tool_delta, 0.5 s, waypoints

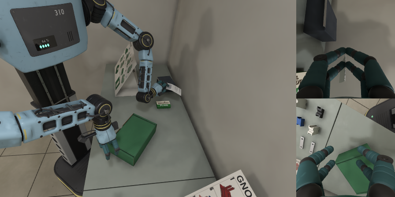R -117 570 326, 8 99 -11, -56 14 82, 50, tips 19 -33 131, 19 33 131, -19 33 131, -19 -33 131. L 163 587 821, 66 11 75, 13 -99 3, 0, tips 18 6 131, 19 -6 131, -19 -7 131, -19 6 131. Base. Camera 1524, 5 66 75, 100 -8 0

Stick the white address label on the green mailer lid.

R545484496500508554501t500499499i500500500m500500500r500500500 L409504380496421522500t500498499i500505498m500504498r500497499 B500500500
